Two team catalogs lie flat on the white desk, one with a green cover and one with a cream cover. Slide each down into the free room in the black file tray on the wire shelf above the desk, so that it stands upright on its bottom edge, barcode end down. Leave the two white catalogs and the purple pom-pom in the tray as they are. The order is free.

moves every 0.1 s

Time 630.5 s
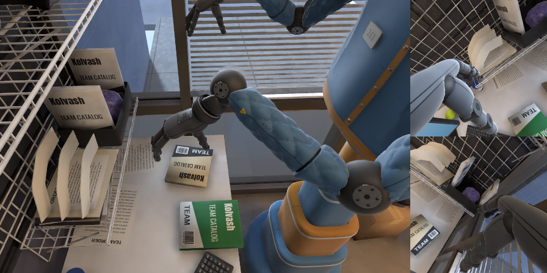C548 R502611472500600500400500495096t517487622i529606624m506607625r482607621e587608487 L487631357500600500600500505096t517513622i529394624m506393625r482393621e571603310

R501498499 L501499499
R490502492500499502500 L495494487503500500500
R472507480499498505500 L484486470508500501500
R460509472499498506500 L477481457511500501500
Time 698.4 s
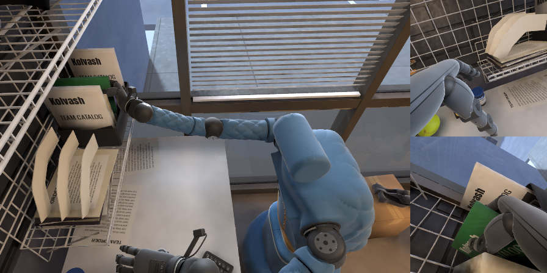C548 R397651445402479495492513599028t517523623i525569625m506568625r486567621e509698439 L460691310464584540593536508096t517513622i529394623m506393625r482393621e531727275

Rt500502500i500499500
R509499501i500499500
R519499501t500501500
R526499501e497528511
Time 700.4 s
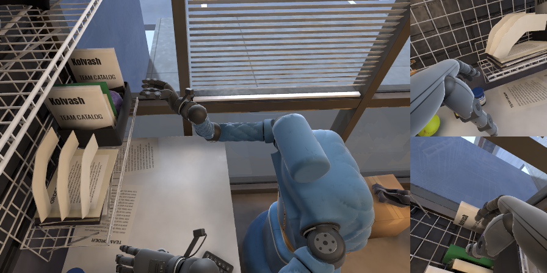C548 R445652444402480495492513599052t517512624i527581625m506581625r484581621e510724457 L460691310464584540593536508096t517513622i529394623m506393625r482393621e531728275

hold
hold
R500498500
R499498500
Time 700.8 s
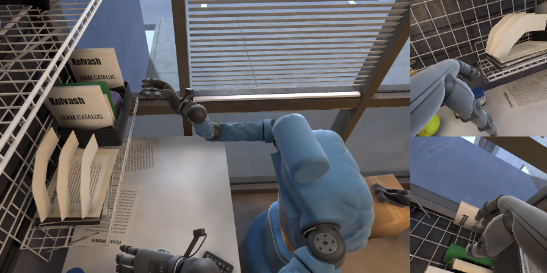C548 R445651444402480495492513599052t517512624i527581625m506581625r484581621e510724457 L460691310464584540593536508096t517513622i529394623m506393625r482393621e531728275

R500498500
hold
hold
hold
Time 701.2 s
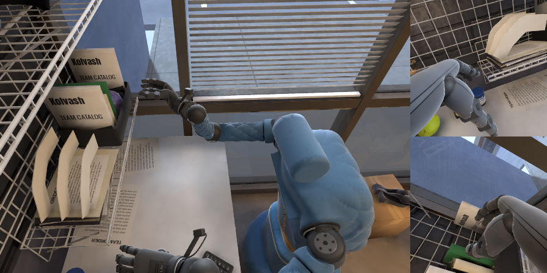C548 R445651443402479495492513599052t517512624i527581625m506581625r484581621e510724457 L460691310464584540593536508096t517513622i529394623m506393625r482393621e531728275

hold
hold
hold
hold
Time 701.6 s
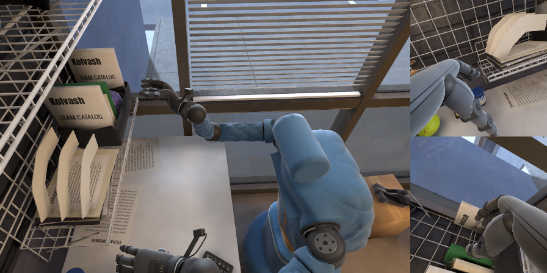C548 R445651443402479495492513599052t517512624i527581625m506581625r484581621e510724457 L460691310464584540593536508096t517513622i529394623m506393625r482393621e531728275

done
